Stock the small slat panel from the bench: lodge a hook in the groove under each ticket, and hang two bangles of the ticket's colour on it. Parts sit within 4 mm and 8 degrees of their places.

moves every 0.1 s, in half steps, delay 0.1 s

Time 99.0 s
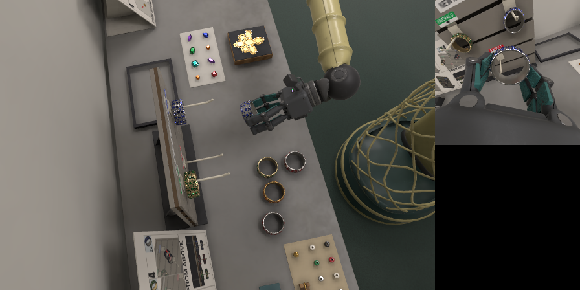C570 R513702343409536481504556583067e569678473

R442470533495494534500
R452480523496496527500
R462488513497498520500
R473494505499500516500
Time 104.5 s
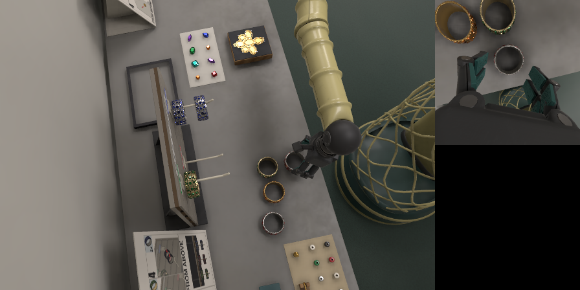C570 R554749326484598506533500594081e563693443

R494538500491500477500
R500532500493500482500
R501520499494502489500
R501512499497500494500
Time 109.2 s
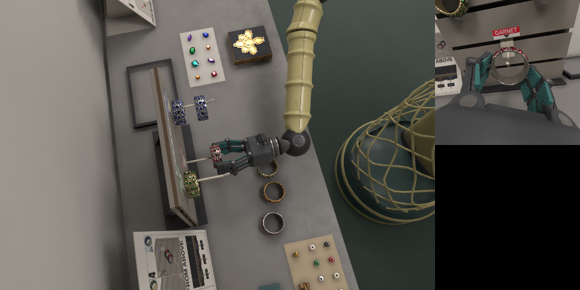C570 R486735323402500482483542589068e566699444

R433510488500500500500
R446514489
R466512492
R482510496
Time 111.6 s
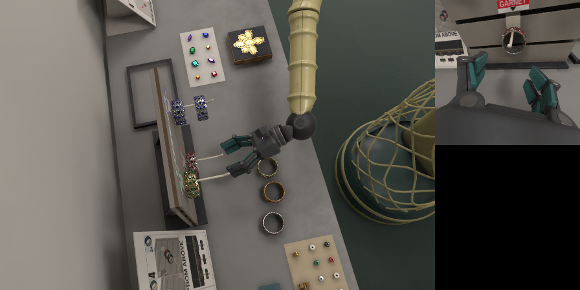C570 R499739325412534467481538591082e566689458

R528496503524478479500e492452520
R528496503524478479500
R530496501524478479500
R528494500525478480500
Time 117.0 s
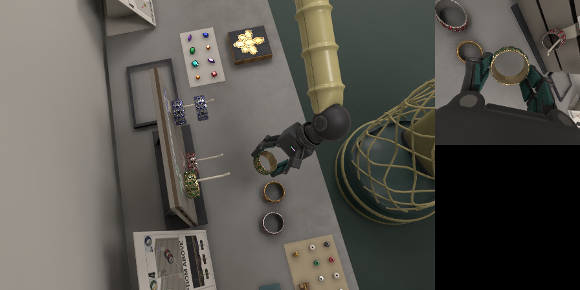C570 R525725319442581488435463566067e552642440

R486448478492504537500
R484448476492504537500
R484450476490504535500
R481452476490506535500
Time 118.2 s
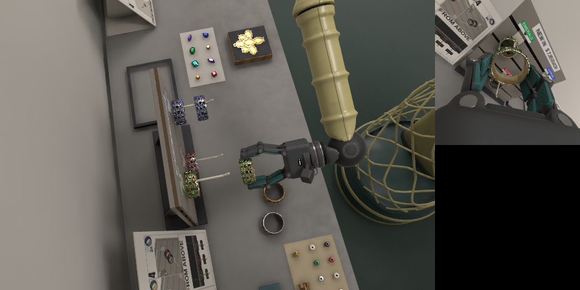C570 R509696305402514488482442580067e549640420

R489498497499502510500
R494500497499500504500
hold
hold
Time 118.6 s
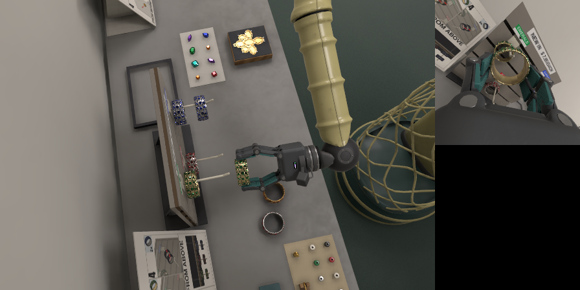C570 R507696304401508488486442580067e549641419

hold
hold
R466500495499494510500
R433504488496488518500
R423516487496490513500
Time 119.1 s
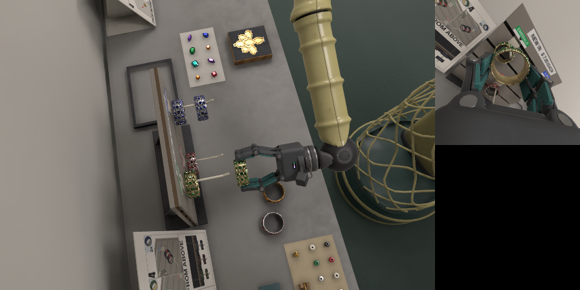C570 R502696303401503485486442581067e549642419

R436524488499494504500
R460520492
R482514496
R494510500
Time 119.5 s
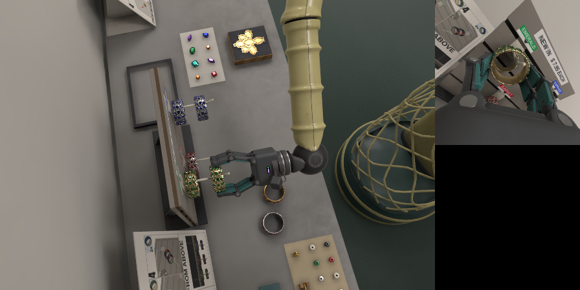C570 R491699301402499482486443581067e549644417

R499510501500500500514
hold
hold
hold
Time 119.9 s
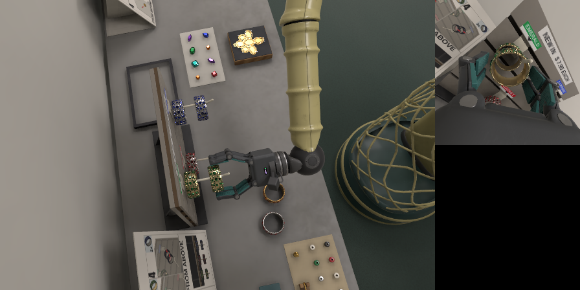C570 R490701301402499482486443581081e549645417

hold
hold
hold
hold
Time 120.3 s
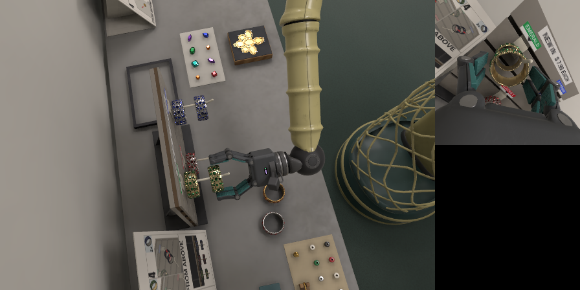C570 R490701301402499482486443581081e549645417

hold
hold
hold
hold
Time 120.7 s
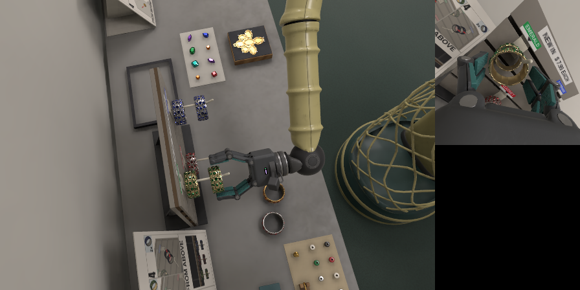C570 R490701301402499482486443581081e549645417

hold
hold
hold
hold
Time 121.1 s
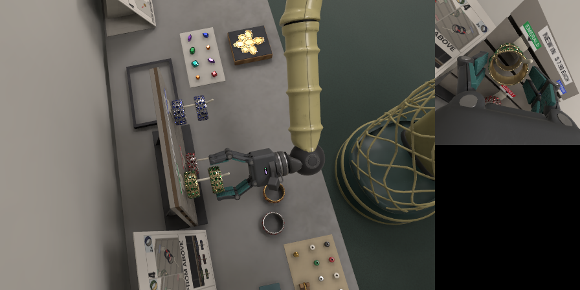C570 R490701301402499482486443581081e549645417

R531498505501506490500
R562496511504512479500
R574496511505510472500
R567504504508506469500
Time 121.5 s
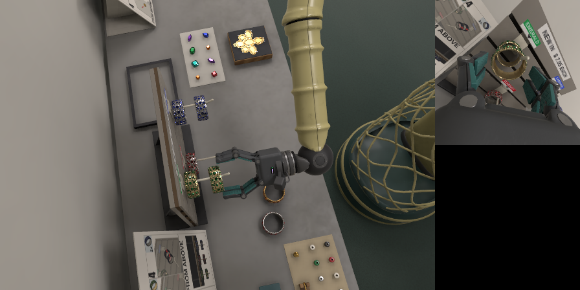C570 R496701303401506486484443581081e549644418

R557516494510500465500
R549526484509496462500
R542530480509496462500
R541532476509494462500
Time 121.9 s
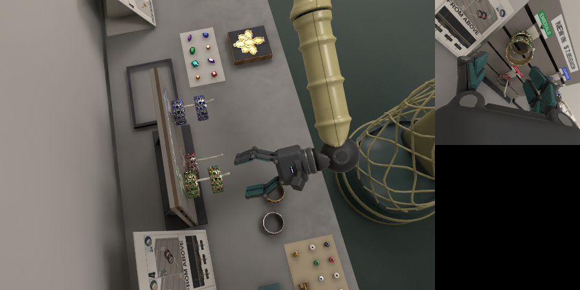C570 R509704302406531487471444577081e549641419

R536534474509494462500
R534538474508494463500
R532540473508496463500e500514483
R529540473509496462500
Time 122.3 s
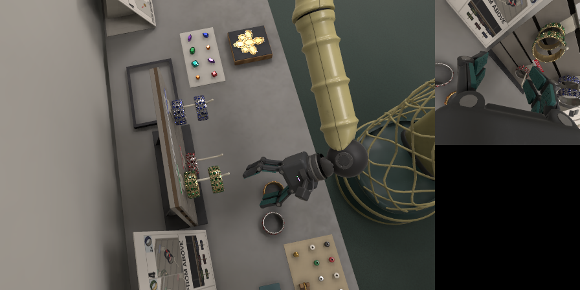C570 R517713296421559487451450572081e549642416

R528540474509494462500
R528542474508494463500
R528542474508494463500
R524542476508494463500
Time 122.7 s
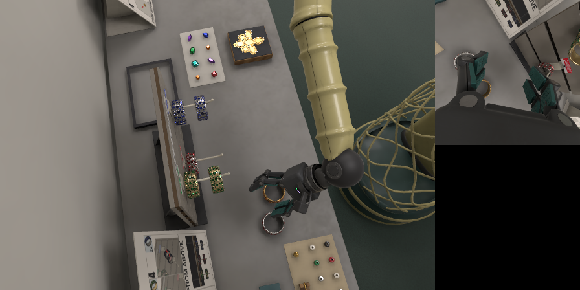C570 R523722290440579489436461567081e549644411

R522544474508494463500
R522546477508494463500
R520546480508494463500e503534472
R518546481508494463500e504542470
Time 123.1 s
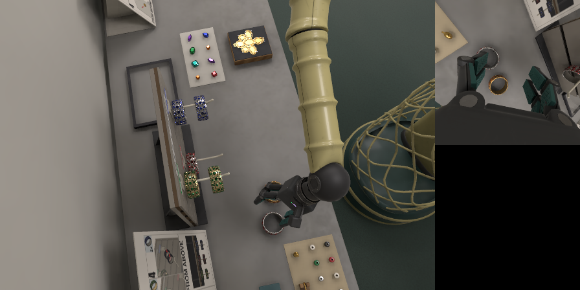C570 R528731286461592492426474562081e549648406

R515548484508496463500
R513548487508496466500
R510540490507496473500
R506530494504496479500
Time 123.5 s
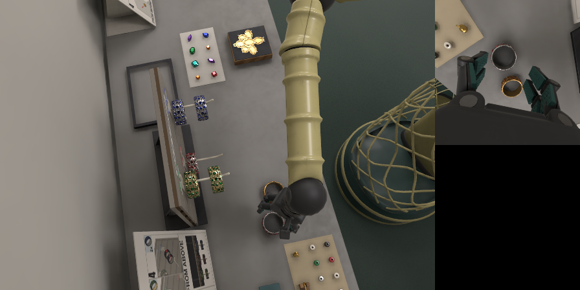C570 R531742282490599498419493558081e551658398

R503518497503498486500
R503512500503498491500
R503506500501500496500
hold
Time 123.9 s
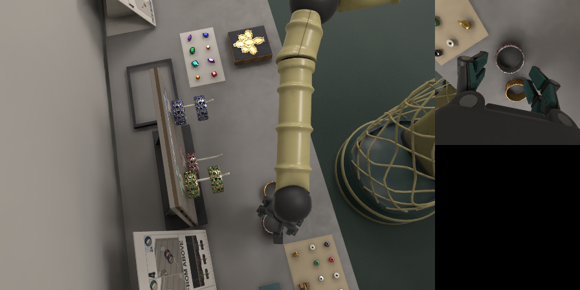C570 R532746281500600500417500556081e551661396

R500500500500500500500
hold
hold
hold
R497524500
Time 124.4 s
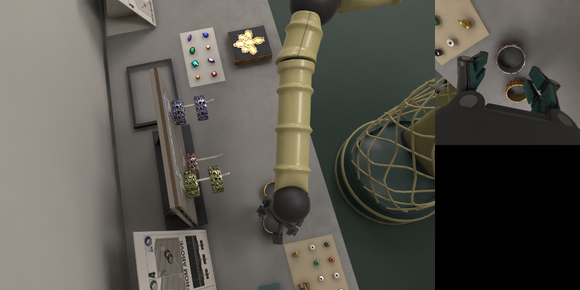C570 R532746281500600500417500556081e551661396

R494546500
R494554500
R499540499
R501524499
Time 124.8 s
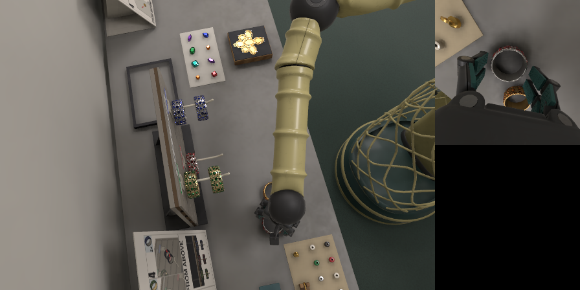C570 R531755281500600500417500556081e552665395

hold
hold
R501498501501500501480
hold
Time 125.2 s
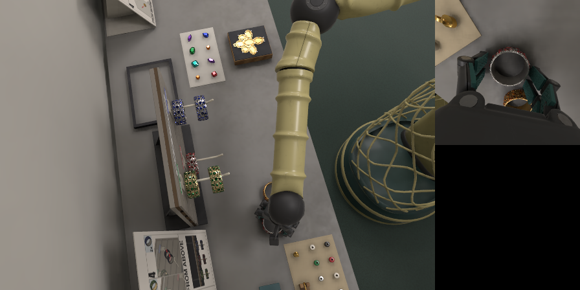C570 R531757281500600500417500556076e552666394

hold
hold
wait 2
R496476507496500504500
R495454517493502513500e491478541
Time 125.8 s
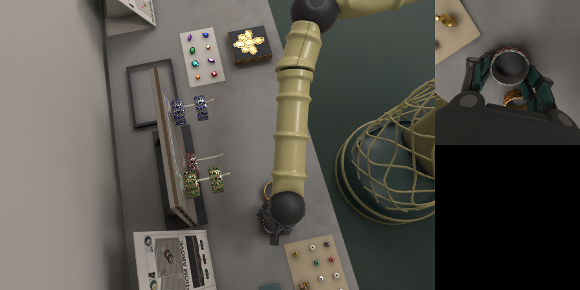C570 R531757281500600501417500556067e552666394

R489448531489504523500
R486460543486504528500
R481464545483504531500
R482470547485502533500
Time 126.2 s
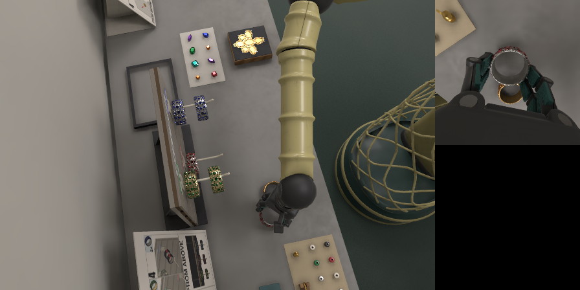C570 R529748287484599493419491559067e550660406

R481474548486502534500
R481478548486504534500
R481480548488504535500e505500566
R481482548488504535500
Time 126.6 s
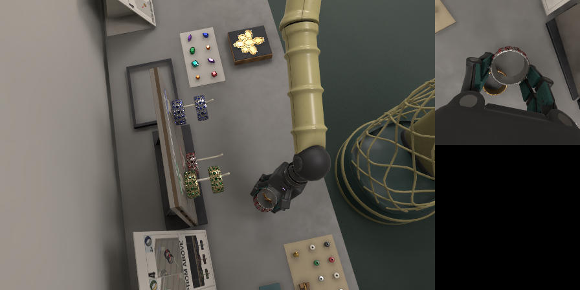C570 R524742298460590483425478562067e550655422

R479484547489504537500
R478486545492504537500
R479488544492504537500
R476490544492506537500
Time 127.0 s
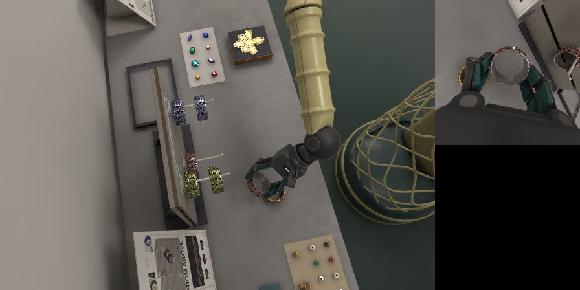C570 R519738309435573478435463567067e552657436

R478490543492508537500
R476490541493508538500
R475490540493508538500
R474492538495510537500
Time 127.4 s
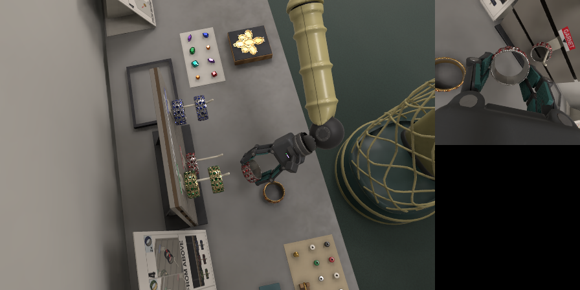C570 R515736317419554478449452571067e553660441

R471492536495510537500e507532510
R471494533493510535500
R469496529493510535500
R469494523493510533500
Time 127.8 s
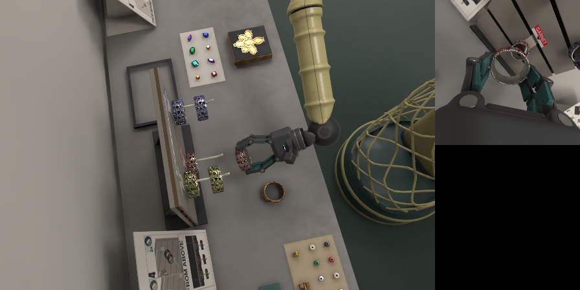C570 R509734325406530481467445577067e555666444

R476498513496508524500
R483498506497506517500
R487498502497504511500
R490500502497504509500
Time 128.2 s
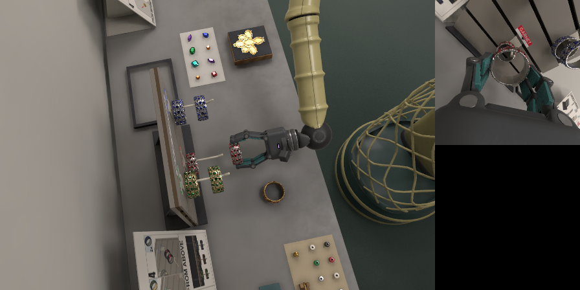C570 R504733329402511486482443580067e555670442

R496500499
R500500497501500501500
hold
R500498500
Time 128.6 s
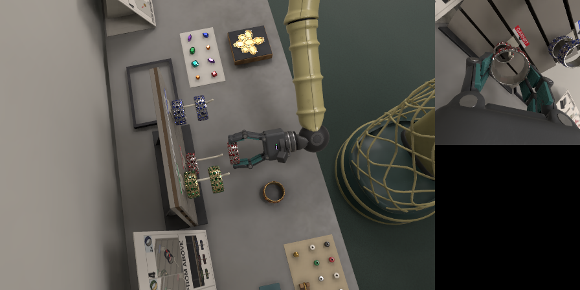C570 R502733329401507487485443581067e555671440

hold
hold
hold
R465504493497494509500
R431510488496488516500
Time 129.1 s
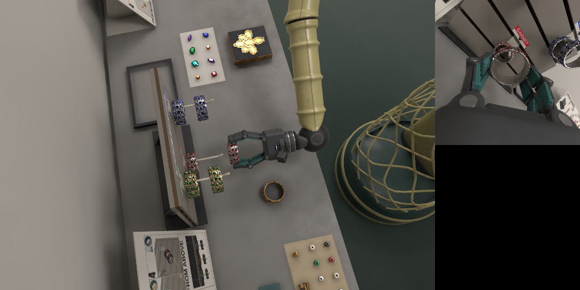C570 R502733328401507487485443581067e555671441

R423520487499490513500
R438524489
R460518492
R483512495
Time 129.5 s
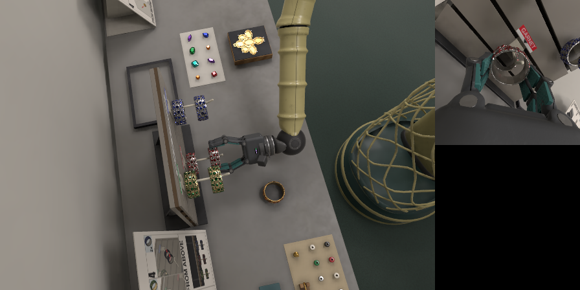C570 R486738326402499482486443581067e554672436

R494510497
R497508500500500500514
R500504500
hold
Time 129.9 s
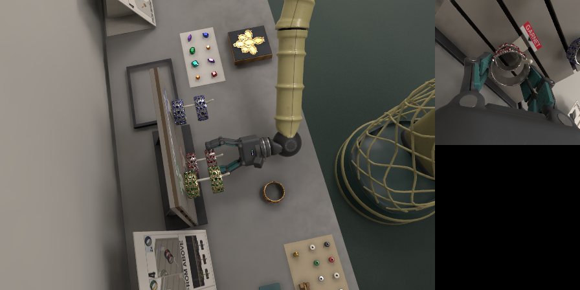C570 R485739326402499482485443581077e554673435

hold
hold
hold
R500500500
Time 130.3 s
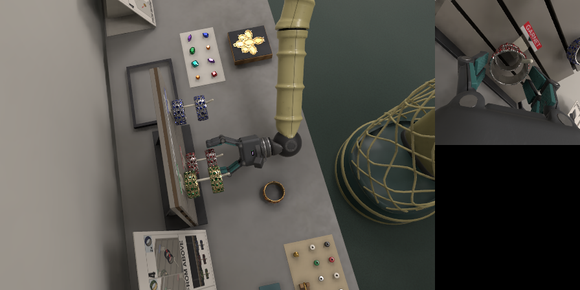C570 R485739326402499482485443581081e554673435

hold
hold
hold
R534496505
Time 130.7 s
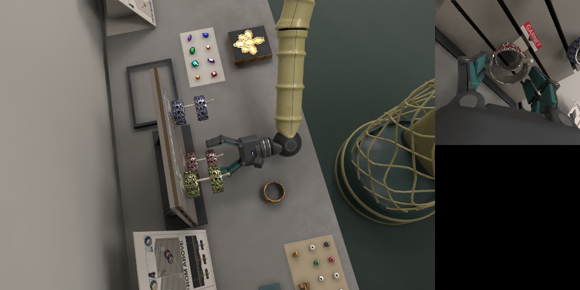C570 R485740326402499482485443581081e554673435

R569492512
R594484519e507504532
R599476519e507502532
R595468517e506496528
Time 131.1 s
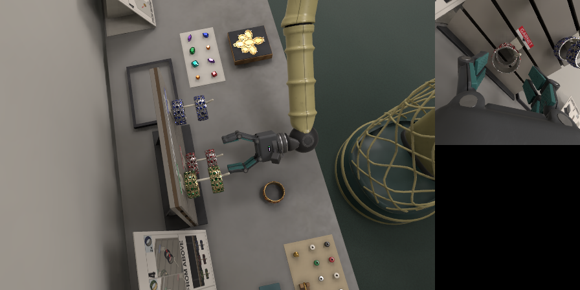C570 R500737329402500481485442580081e555673439

R584462515e505492524
R565466511
R545476508
R523488503
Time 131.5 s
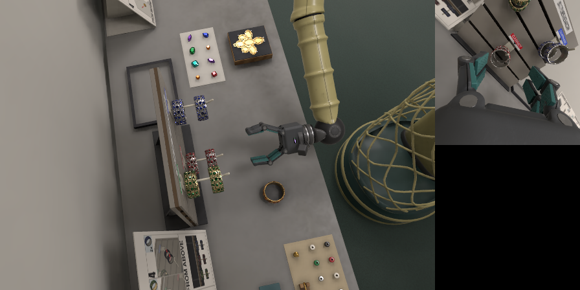C570 R516730332402500481485443580081e556672445

R506496500
hold
hold
hold
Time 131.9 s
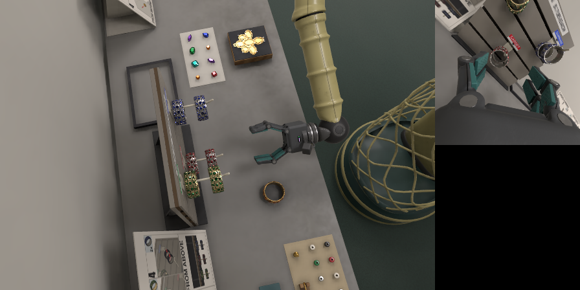C570 R518730332402499482485443580081e556672446

hold
hold
hold
hold
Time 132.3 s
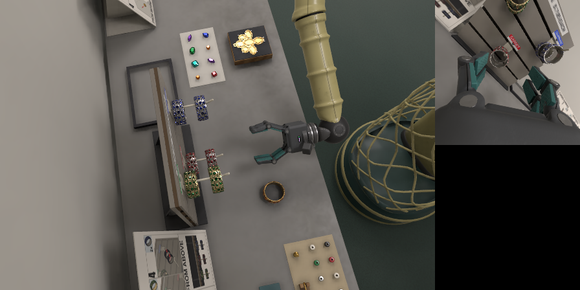C570 R518730332402499482485443581081e556672446

hold
hold
hold
hold
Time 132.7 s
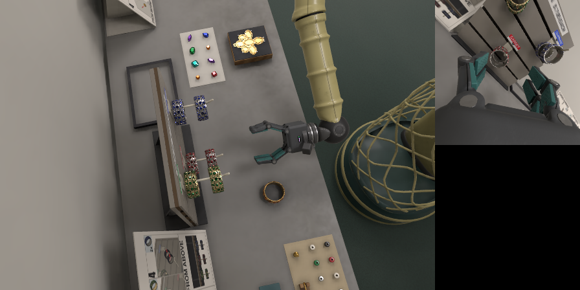C570 R518730332402499482485443581081e556672446

done
